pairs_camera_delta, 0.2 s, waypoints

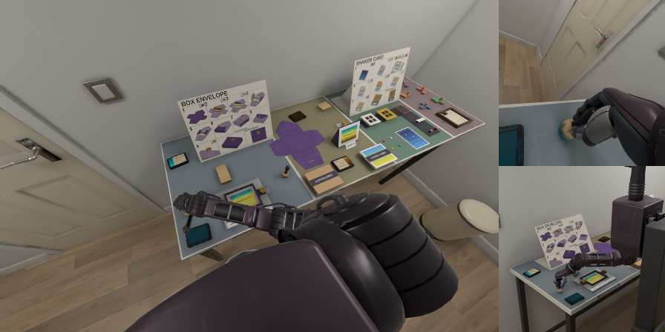R -260 180 681, -9 50 86, -89 -43 16, 6, tips 13 27 104, 20 47 106, 5 45 105, -9 36 47, -18 35 42. Base. Head -29 57. Camera 712, 0 -54 -84

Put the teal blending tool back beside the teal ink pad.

position x=+1 y=+1 z=+2 grip=-6 thumb thumb_x=+0 thumb_y=+0 thumb_z=+0 index index_x=+0 index_y=+0 index_z=-1 middle middle_x=+0 middle_y=+1 middle_z=+0 ring ring_x=+0 ring_y=+0 ring_z=+0 little little_x=+0 little_y=+0 little_z=+1 | base forward=+0 left=+0 turn_left=+0.0
